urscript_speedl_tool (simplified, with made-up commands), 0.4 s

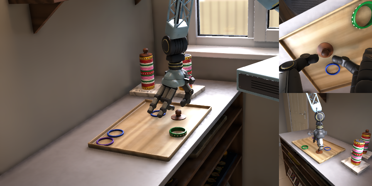R 117 618 1555, 0 100 0, -81 0 -59, 38, tips 0 -32 158, 30 122 159, 0 29 160, -30 125 157. Camera 671, -3 33 94, 100 8 0

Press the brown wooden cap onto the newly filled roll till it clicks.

speedl(in_tool([0.002, 0.001, 0.065, 0.00, 0.00, 0.00]), a=5)
rq_move(191)
set_thumb([0.000, 0.000, 0.000])
set_index([0.000, 0.000, 0.000])
set_middle([0.000, 0.000, 0.000])
set_ring([0.000, 0.000, 0.000])
